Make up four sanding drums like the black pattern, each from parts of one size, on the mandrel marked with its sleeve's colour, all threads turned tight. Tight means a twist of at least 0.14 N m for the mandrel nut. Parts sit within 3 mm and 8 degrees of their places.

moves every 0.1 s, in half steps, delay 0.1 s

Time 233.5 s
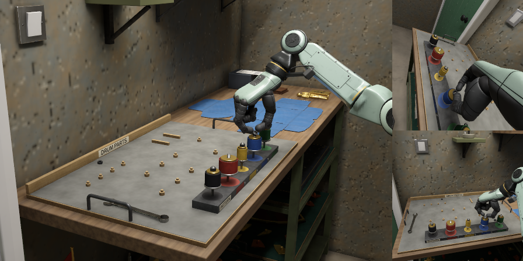C518 R541603560500600500405500468000t522541629i525567631m508553582r487550572e625577518

R502506499
Ri501496498
R500500500m500500499r500501499
Rm500500498
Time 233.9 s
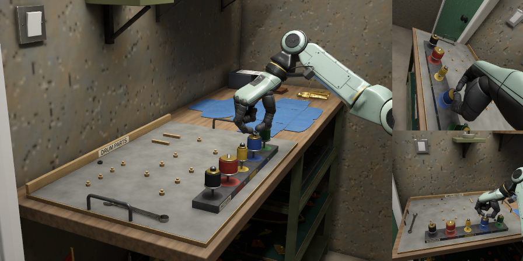C518 R541603560500600500405500468000t522541629i525567631m508553582r487550572e625577518

Rt500504498
Rr500500499
R500500500
hold
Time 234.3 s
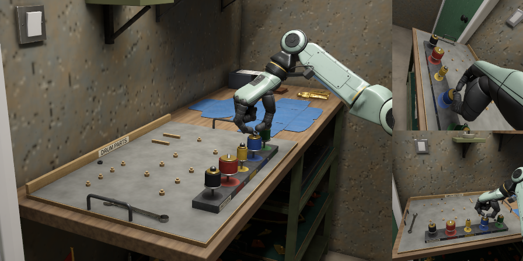C518 R541603560500600500405500468000t522541629i525567631m508553580r487550571e625577518

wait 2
Rm500500499
R500502500t500502499i500498499
R502506499t500499500i500501500m500500501
Rm500500501
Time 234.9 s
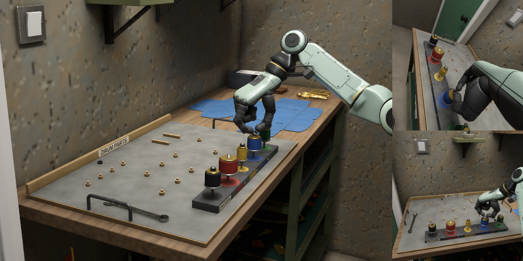C518 R541603560500600500405500468000t522541629i525567631m508553579r487550571e625577518

Rt500499500i500501500
Rt500499500i500501500
Rt501498500i500502500
Rt501497500i500503500
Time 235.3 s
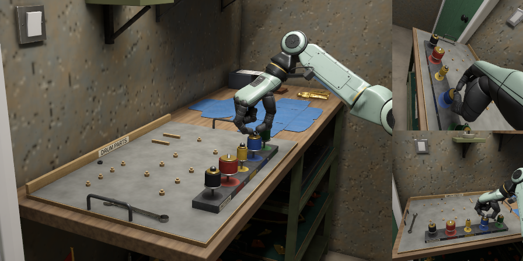C518 R541604560500600500405500468001t522540629i525568631m508553580r487550571e625577518

hold
Rt500499500i500503500m500500503r500499503
Rt499502500m500499506r500499506
Rt500503500m500500507r500499506
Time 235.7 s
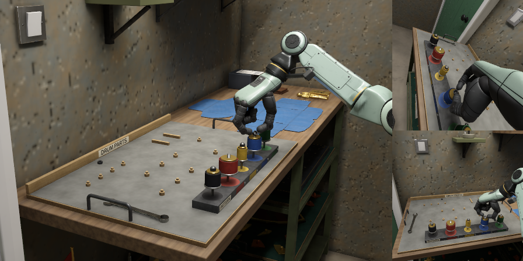C518 R541604560500600500405500468005t522537628i525571631m508553581r487550571e625577518

Ri499500499m500500506r500499505
R504504492r500499503
R509508482r500500502
R513506484
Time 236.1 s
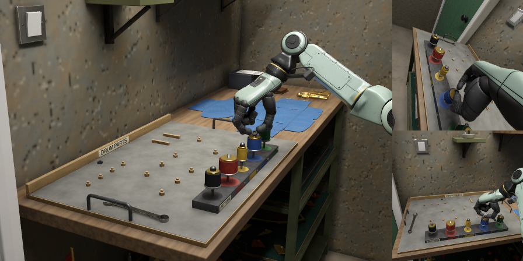C518 R542604560500600500405500468003t522540628i524572630m508552588r487548578e626577517

R513502494r500500501
R506502516m499500501
R493500538
R482500534
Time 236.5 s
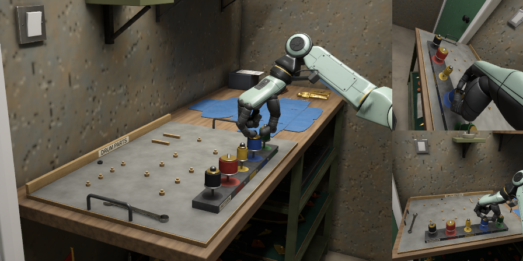C518 R544605559500600500405500468003t522540628i524573630m508552589r487548579e627577515

R478500514
R487500485
R505498462i500499500
R517498465
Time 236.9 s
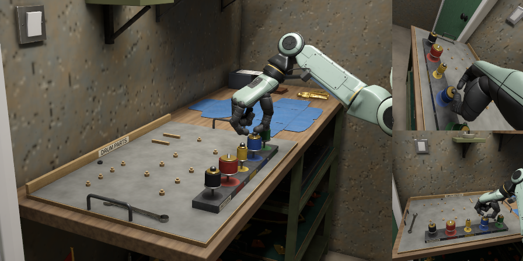C518 R540605562500600500405500468003t522540629i524573630m508552590r487548580e624577519

R523502483t502503499
R512502514t501502500
R497500539
R484500537
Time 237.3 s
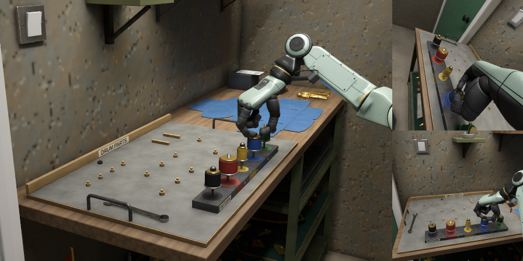C518 R544605559500600500405500468003t522540628i524573631m508552590r487548580e627577515

R479500515
R487500485
R503498461
R517500465
